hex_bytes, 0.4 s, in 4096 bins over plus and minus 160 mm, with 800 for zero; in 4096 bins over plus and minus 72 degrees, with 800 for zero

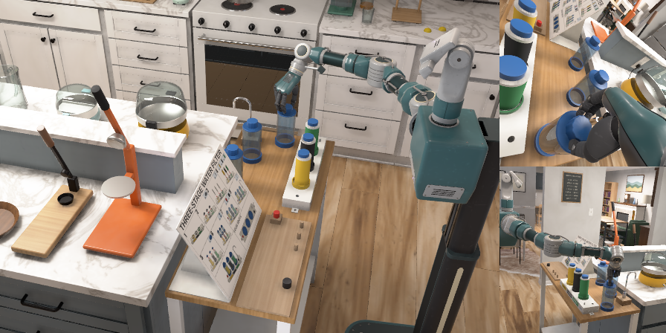R 167 1153 1920, 0 100 0, -72 0 -70, 38, tips 15 17 124, 24 70 126, 6 71 126, -10 40 66, -21 39 60. Base. Camera 2185, 1 60 80, 100 -2 0

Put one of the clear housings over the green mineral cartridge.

800800800800800800CC780C9317B57F47A67DC8007B77D28007FF7D880A8017D9800800800
